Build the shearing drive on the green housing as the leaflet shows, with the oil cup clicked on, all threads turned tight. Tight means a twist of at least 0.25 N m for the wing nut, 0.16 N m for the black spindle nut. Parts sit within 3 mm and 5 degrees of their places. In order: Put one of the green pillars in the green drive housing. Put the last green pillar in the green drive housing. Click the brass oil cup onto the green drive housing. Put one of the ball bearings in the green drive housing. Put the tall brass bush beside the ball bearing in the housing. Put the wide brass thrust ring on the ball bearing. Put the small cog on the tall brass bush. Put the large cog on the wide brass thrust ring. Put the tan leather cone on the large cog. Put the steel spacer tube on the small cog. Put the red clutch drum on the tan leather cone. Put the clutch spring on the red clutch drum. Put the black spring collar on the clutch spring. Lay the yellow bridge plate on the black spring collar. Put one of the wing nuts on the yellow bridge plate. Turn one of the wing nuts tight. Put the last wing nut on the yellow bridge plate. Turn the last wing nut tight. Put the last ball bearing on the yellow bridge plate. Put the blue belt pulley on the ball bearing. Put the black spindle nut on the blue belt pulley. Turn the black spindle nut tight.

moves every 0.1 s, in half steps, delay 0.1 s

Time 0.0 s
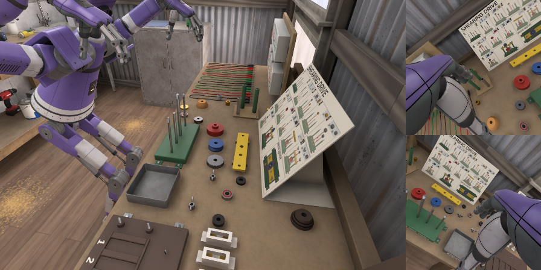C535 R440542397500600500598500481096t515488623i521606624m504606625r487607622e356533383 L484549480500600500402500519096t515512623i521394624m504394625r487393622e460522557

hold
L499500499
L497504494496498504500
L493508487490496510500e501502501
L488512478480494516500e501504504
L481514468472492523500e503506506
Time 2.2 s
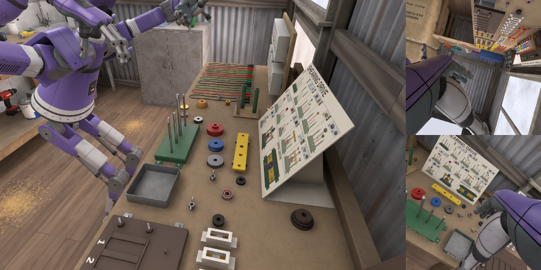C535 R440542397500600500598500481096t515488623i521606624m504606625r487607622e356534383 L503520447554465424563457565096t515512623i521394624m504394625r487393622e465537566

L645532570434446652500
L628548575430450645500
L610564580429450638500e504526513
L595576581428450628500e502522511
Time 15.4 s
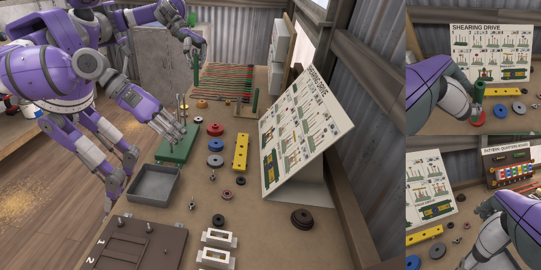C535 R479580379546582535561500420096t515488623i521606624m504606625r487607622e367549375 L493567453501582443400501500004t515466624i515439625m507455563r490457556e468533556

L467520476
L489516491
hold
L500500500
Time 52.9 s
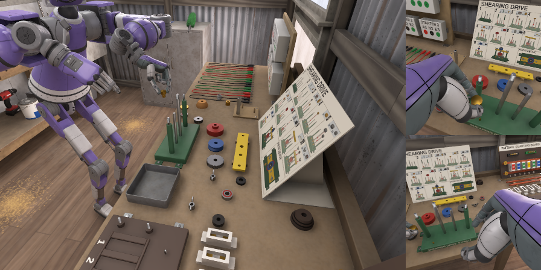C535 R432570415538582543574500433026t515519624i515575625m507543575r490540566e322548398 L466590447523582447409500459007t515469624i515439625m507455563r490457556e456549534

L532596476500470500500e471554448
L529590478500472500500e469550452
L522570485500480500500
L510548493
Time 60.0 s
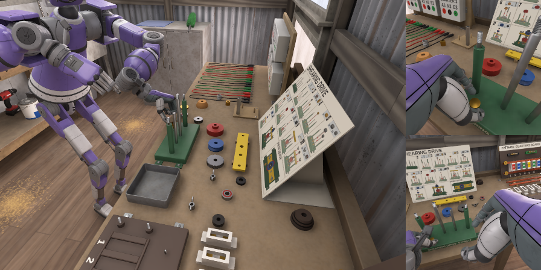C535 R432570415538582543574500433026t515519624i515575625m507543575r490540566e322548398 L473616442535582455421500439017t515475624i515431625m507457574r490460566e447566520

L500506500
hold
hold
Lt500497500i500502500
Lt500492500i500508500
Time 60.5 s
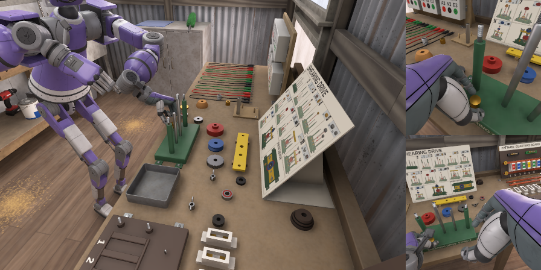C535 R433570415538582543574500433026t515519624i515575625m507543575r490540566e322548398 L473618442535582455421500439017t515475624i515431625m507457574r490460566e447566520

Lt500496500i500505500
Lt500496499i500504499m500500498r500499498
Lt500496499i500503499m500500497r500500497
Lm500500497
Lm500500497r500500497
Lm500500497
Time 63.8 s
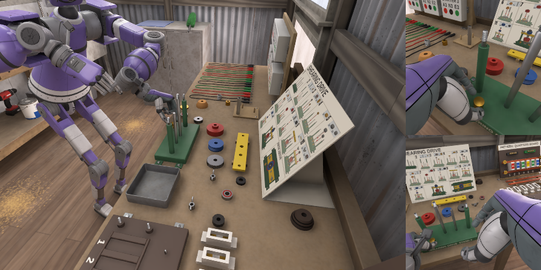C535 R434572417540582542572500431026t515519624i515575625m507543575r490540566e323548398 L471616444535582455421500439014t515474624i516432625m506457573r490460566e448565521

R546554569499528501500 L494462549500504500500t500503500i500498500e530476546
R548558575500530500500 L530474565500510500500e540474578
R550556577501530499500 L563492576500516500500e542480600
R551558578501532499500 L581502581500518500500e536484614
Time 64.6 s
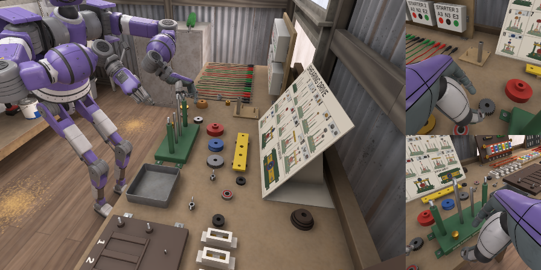C535 R454595447553582522538501408026t515519624i515575625m507543575r490540566e365560402 L490611472526582449411500454019t515477624i516430625m506456574r490460566e460559555

R550558580499532501500e622516581 L588510579500518500500e497490596
R550560580499530501500e619496589 L588510579500518500500e490492586
R550558577500530500500e607484597 L586510581500518500500e486494576
R547556574500530500500e594482604 L584508578500518500500e485492566
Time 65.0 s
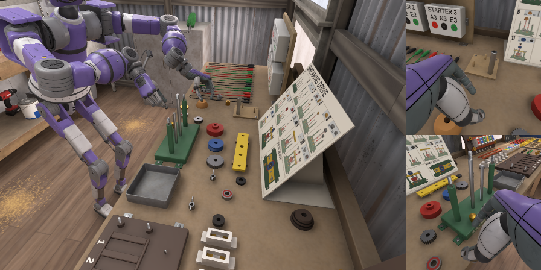C535 R465608462556582509516500401026t515519624i515575625m507543575r490540566e391564418 L508614488519582446406500467019t515477624i516430625m506456574r490460566e459557575

R540546564500526500500e575484597 L582510576500518500500e486492552
R530534546500518500500e551486575 L584512575500518500500e489494538
R516518526500510500500e528488545 L576506566499516499500e492492527
R505508509500504500500e511494517 L552504547499512499500
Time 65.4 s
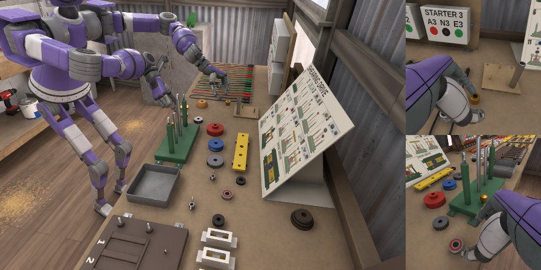C535 R472617473557582500500500400026t515519624i515575625m507543575r490540566e407561437 L525616504512582444402500479019t515477624i516430625m506456574r490460566e456555586

L529502528
R500500500 L512500510500502500500
hold
hold
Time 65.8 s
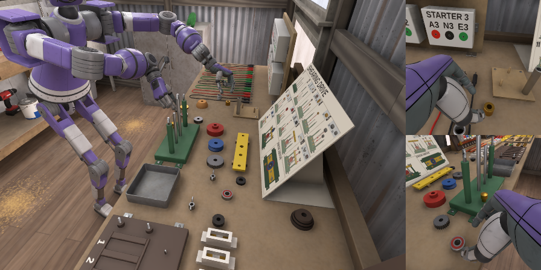C535 R473617474558582499499500400026t515519624i515575625m507543575r490540566e408560440 L531616509509582443401500484019t515477624i516430625m506456574r490460566e456555588

hold
R510508499
R521516499
R533526500
R535532500
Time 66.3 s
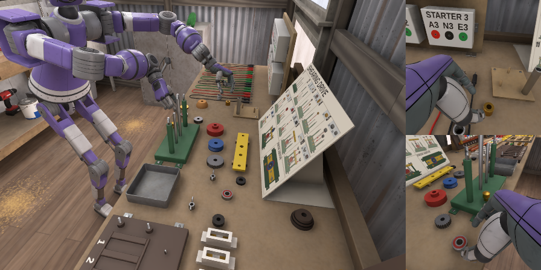C535 R475619474557582499499500400026t515519624i515575625m507543575r490540566e408561441 L531616509509582443401500483019t515477624i516430625m506456574r490460566e456555588

R527530499
R516524499t500503500i500498500
R506520500t500509500i500492500
R500518500t500502500i500496500
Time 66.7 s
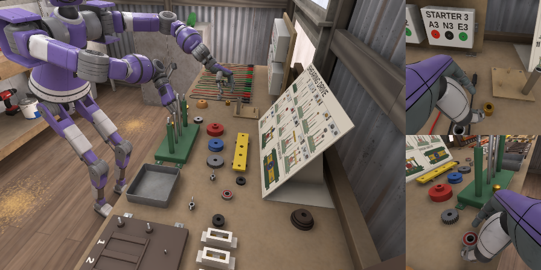C535 R480625474557582499499500400025t515519624i515575625m507543575r490540566e410564444 L531616509509582443401500483019t515477624i516430625m506456574r490460566e456555588

R500512500t501511498i501490498m500500498r500500499
Rt502525493i503477493m500500497r500500497
Rt504538485i506465485m500500497
Rt503539483i506464483m500500497r500500497
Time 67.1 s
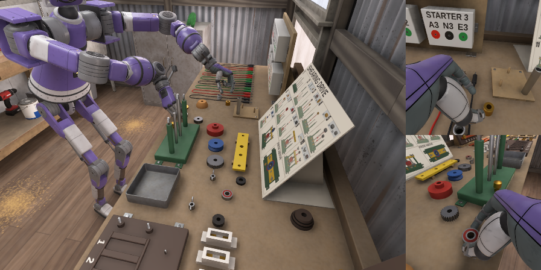C535 R481627474558582499499500400014t516526624i515567624m507543573r490540565e409565445 L530616509509582443401500483019t515477624i516430625m506456574r490460566e456555588

Ri507464483m500500497r500500497
Rm500500497
Rm500500497r500500497
Rm500500497r500501497
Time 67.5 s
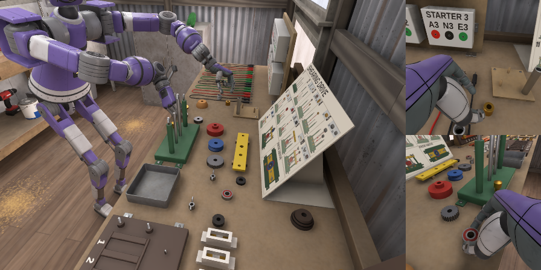C535 R481627474558582499499500400012t516528624i515567624m507543569r490540561e409565445 L531616509509582443401500483019t515477624i516430625m506456574r490460566e456555588

Rt503536483i506465484m500500497
Rt503536484i506466485m500500497r500501497
R499500499t503535485i506467486m500500497r500501498
R499492499t502534486m500501498
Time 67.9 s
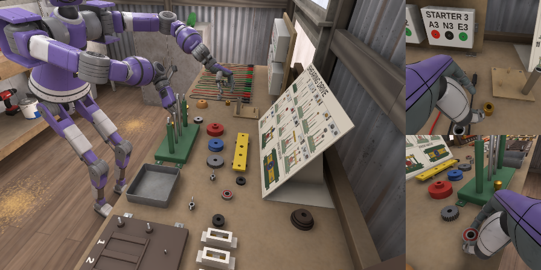C535 R481627474558582499499500400012t516528624i516567624m507543565r490541558e409565445 L531616509509582443401500483019t515477624i516430625m506456574r490460566e456555588

R500478497r500501499
R502452496500502500500t502526490i505473490m500501499r500501499
R502430493500506500500t501518494i503481494m500501498r500501498
R500408489500512500500t501513496i503485496
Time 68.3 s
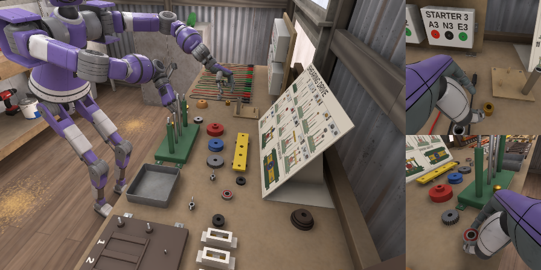C535 R481622473557582499499500400013t515528624i515568625m507544563r490543556e410563444 L531616509509582443401500483019t515477624i516430625m506456574r490460566e456555588

R501394483500516500500t501515496i502483495
R501386480500516500500t502520494i503479494r500500501e503422497
R499388479499516501500t503527491i504474491m500500501e500414500
R499386473499518501500t503532488i504470488e496406504
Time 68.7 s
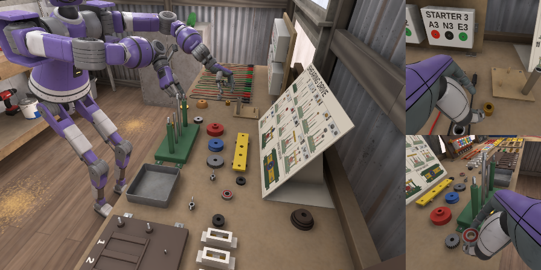C535 R481602470557582494489500401014t515527624i516567625m507545562r490543555e410551442 L531616509509582443401500483019t515477624i516430625m506456574r490460566e456554588

R500396465501518501500t504535485i505466485e491410503
R501408442500520500500t506538482i503463481e479420489
R498432419500520500500i502463481e477452475
R499452400500520500500t509537483i505463482e473474462
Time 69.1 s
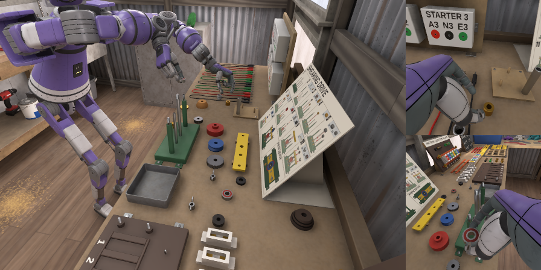C535 R480580462555582486476500403013t512528624i517567625m507545563r490543556e408533442 L530616509509582443401500483019t515477624i516430625m506456574r490460566e456555587

R499478391500518500500t507535484i506466484e475492458
R500496388499518501500t505533486i505468486
R499500400500516500500t504531487i505470487
R498514425500512500500t502527490i505474490
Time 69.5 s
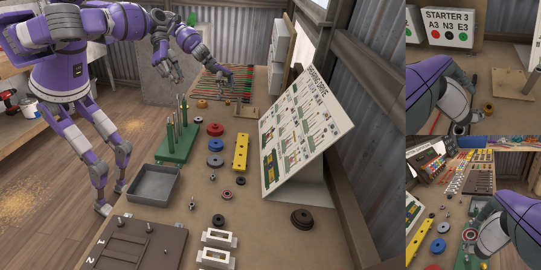C535 R480573440553582479463500407013t517528624i515567625m507545563r490543556e402529434 L531616509510582443401500483019t515477624i516430625m506456574r490460566e456555588

R499520458t500519494i503481494m500500499r500500499
R499516484t499511497i502489497
Rt500512497i499487496
Rt501513496
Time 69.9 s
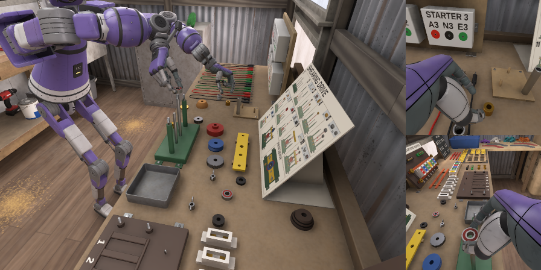C535 R480576429552582476458500409014t516527624i516567625m507545562r490543555e400531430 L531616509509582443401500483019t515477624i516430625m506456574r490460566e456555588

R500500500500502500500t501515496i501485496m500500501r500500501
Rt501517495i502484495
Rt502518495i503483495
Rt501518495
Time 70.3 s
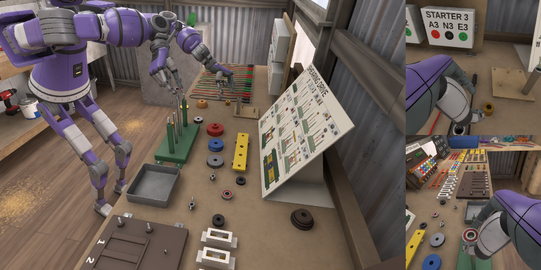C535 R480577429552582476458500409014t516527624i515567625m507545562r490543555e400531430 L531616509509582443401500483019t515477624i516430625m506456574r490460566e456555588

R500506503
R500512503
R501516501
R500516500
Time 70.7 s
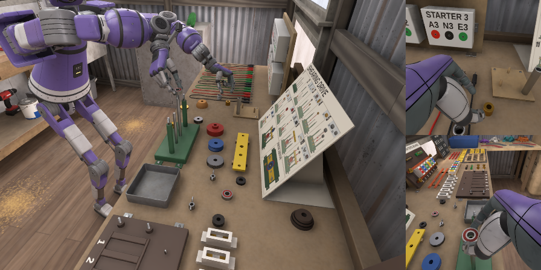C535 R480578429552582476458500409014t516527624i516567625m507545563r490543556e401532430 L531616509509582443401500483019t515477624i516430625m506456574r490460566e456555588

R500524500
R500528500
R500528500
R500524500
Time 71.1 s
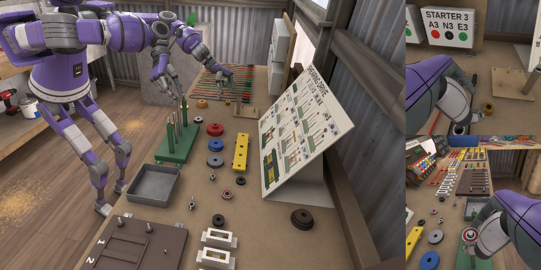C535 R480582429552582476458500409014t516527624i516568625m507545563r490543556e401534430 L531616509509582443401500483019t515477624i516430625m506456574r490460566e456555588

R500518503t502521493i503478493
Rt501520494i502479494
Rt501519494i502480494
Rt502523492i503476491
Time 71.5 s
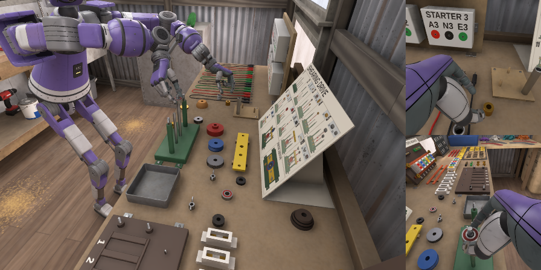C535 R480586429552582476458500409014t517528624i516568625m507545563r490543556e401536429 L531616509509582443401500483019t515477624i516430625m506456574r490460566e456555588

Rt502528489i505470488
R501498501t503532487i506466485
R501494501t503535484i506463483
R500490503t504537483i508462482
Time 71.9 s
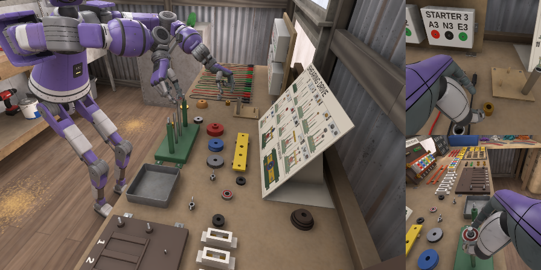C535 R480585429552582476458500409013t516528624i515568625m507545563r490543556e401536429 L531616509509582443401500483019t515477624i516430625m506456574r490460566e456555588

R500488503t504536484i507463483
Rt504534485i506465484
Rt504532487i506467486
Rt504530488i506469487
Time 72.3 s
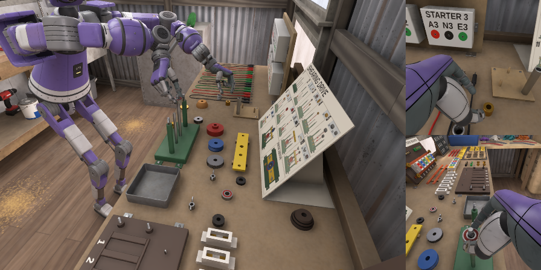C535 R480585429551582476458500409013t515529624i515568625m507545563r490543556e401536430 L531616509509582443401500483019t515477624i516430625m506456574r490460566e456555588

Rt503529489i505470488
Rt503528489i505471488
R500500503t502527490i505471489
R501504501t503528489i502469487
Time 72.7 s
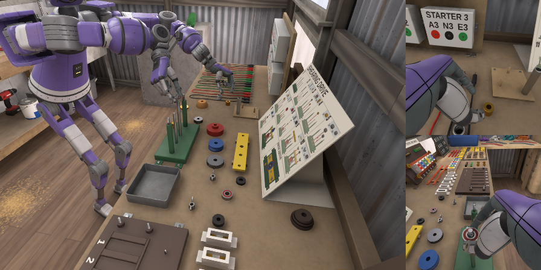C535 R480584429552582476458500409013t516529624i518568625m507545563r490543556e401535430 L531616509509582443401500483019t515477624i516430625m506456574r490460566e456555588

R500508500t506530488i500467485
R499512501t507533486i505464484
Rt507532486i505466485
Rt506532487
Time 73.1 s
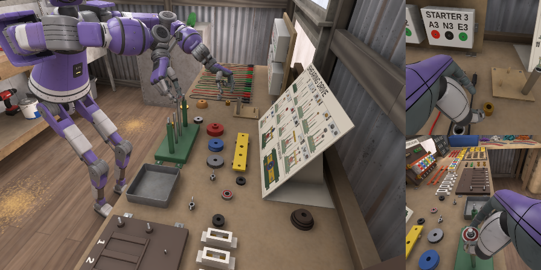C535 R480584429552582476458500409013t515529624i518568625m507545563r490543556e401535429 L530616509510582443401500483019t515477624i516430625m506456574r490460566e456555588

Rt505531487i504467486
Rt503530488i506468487
Rt502529489i505470488
R501500501500494500500
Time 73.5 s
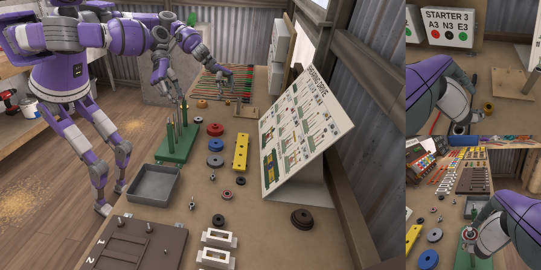C535 R480585429552582476458500409013t518529624i515568625m507545563r490543556e401536429 L531616509509582443401500483019t515477624i516430625m506456574r490460566e456555588

R500498500500488500500t501528489i504471488
R501496499500478500500t506533486i499464483
R502494496500472500500t510534484i497462480
R500494497500468500500t511535484i499461480
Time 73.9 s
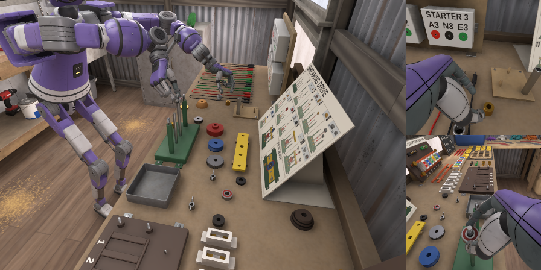C535 R480585429553582480465500406012t512530623i523568626m507545563r490543556e399535427 L531616509509582443401500483019t515477624i516430625m506456574r490460566e456555588

R497494497500468500500i504463482
R499494499501474499500t506534485i506465484
R500496500501482499500t502532486i506467485
R501496501500494500500t500530488i506468487
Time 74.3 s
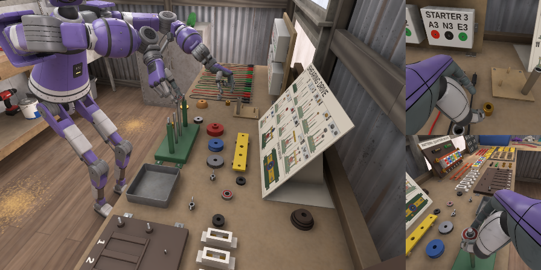C535 R479585429556582492485500401012t521529624i515568625m507545563r490543556e393534420 L530616509509582443401500483019t515477624i516430625m506456574r490460566e456555588

R501496504500504500500t500529488i506469487
R501496504500514500500t500528489i506470488
R501496504500518500500t500527489
R501494504500516500500t499527490i505471489
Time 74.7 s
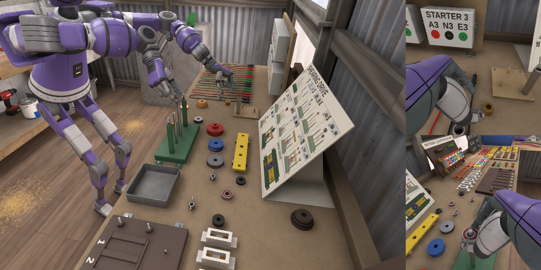C535 R479584429556582491484500401013t520529624i514568625m507545563r490543556e393534421 L531616509509582443401500483019t515477624i516430625m506456574r490460566e456555588

R501496504500512500500
hold
Rt501526490i505471489
hold
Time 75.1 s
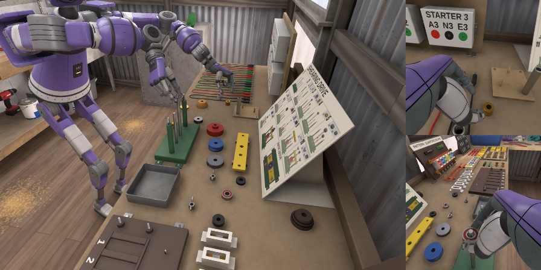C535 R480584429555582487476500403013t518529624i515568625m507545563r490543556e396534423 L531616509509582443401500483019t515477624i516430625m506456574r490460566e456555588

Rt501525491i505472490
hold
R501500501t500524491
R500504500
R500510500
R500514500
Rt500521493i504474491
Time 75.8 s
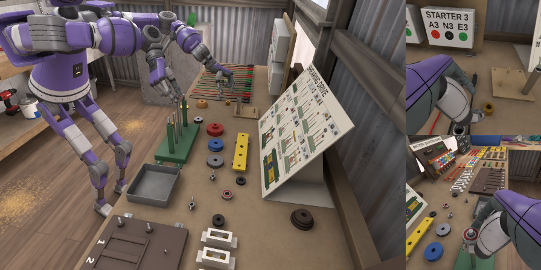C535 R480584429555582486476500403013t517529624i515568625m507545563r490543556e396534423 L531616509509582443401500483019t515477624i516430625m506456574r490460566e456555588

Rt499513497i503482495
Rt499509498i502486496
hold
R500502500t501514496i503484495
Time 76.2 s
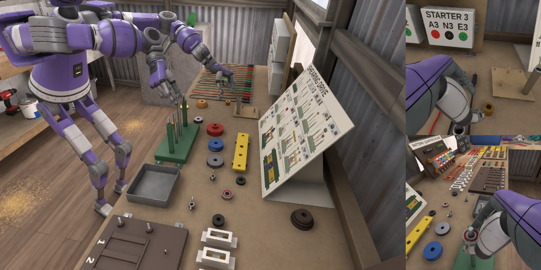C535 R480586429555582486476500403014t515527624i515568625m507545563r490543556e396535423 L531616509509582443401500483019t515477624i516430625m506456574r490460566e456555588

R499516501t502520494i504479493
R500534503
R501552501t501516495i502483495
R501562501t502521493i502478492
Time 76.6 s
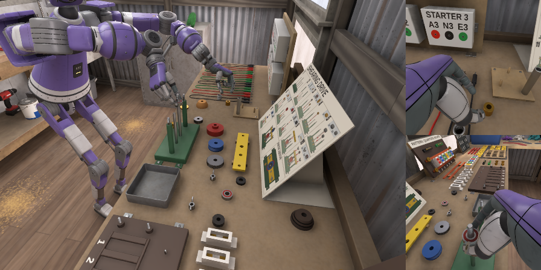C535 R480589429555582486476500403014t515527624i516568625m507545563r490543556e396537423 L531616509509582443401500483019t515477624i516430625m506456574r490460566e456555588

R499566501t503525491i504474490
R499566501t502521494i504478493
R499564501t502525491i504474490
R500566500t504528489i503470487
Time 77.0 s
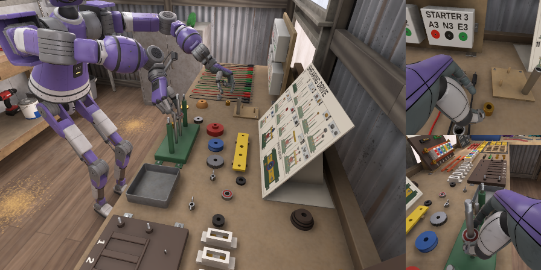C535 R480602429555582486476500403014t515528624i517568625m507545563r490543556e398544424 L531616509509582443401500483019t515477624i516430625m506456574r490460566e456555588

R500564500t504532487i505467486
R499564501t505535484i507464483
R499550501t504536484i507463483
R499538501t503533486i506467485
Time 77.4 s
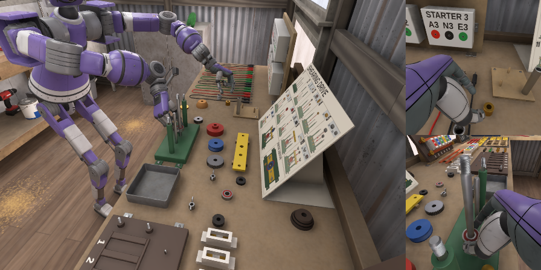C535 R480615429555582486476500403013t516528624i515567625m507545563r490543556e399551425 L531616509509582443401500483019t515477624i516430625m506456574r490460566e456555588

R499518501t502531487i506467486
Rt502525491i504474490m500500499r500500499
R500500500t501516495i502481494r500501499
Ri503483495
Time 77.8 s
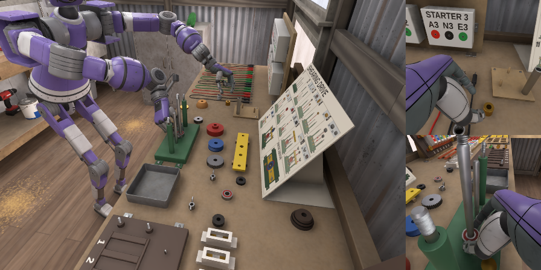C535 R480620429555582486476500403013t516528624i515568625m507545562r490543556e400554426 L531616509509582443401500483019t515477624i516430625m506456574r490460566e456555588

Rt501513496i502485496r499500500
Rt500505499i501495499r500499500
Rt501500500i500501500
Rt500499500i500501500
Rt500499500i500501500
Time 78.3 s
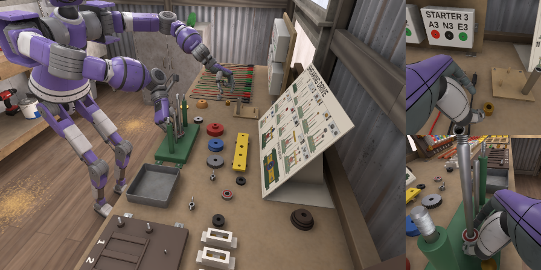C535 R480621429555582486476500403016t516527624i516569625m507545562r490543555e400554426 L531616509509582443401500483019t515477624i516430625m506456574r490460566e456555588

Rt500498500i500501500
Rt500494500i500505500m500499502r500499502
Rt499494500i499506500m500498506r500499505
Ri499504500m500499509r500499505
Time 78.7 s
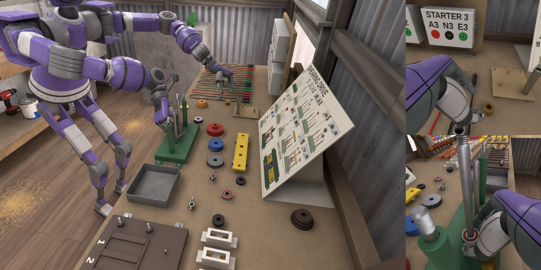C535 R480620429555582486476500403019t516524624i516572625m507545562r490543555e400554426 L531616509509582443401500483019t515477624i516430625m506456574r490460566e456555588

Ri499500500m499500509r500499505
Ri500498500r500499505
Rm500500504r500499505
Rm500500502r500499504
